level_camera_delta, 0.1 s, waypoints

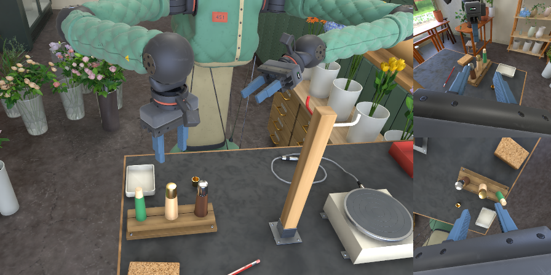R -48 452 534, 1 100 0, -72 1 -70, 50. L 141 412 716, -74 35 -58, -52 27 81, 46. Camera 696, 4 61 79, 100 -6 0

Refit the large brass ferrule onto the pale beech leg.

done
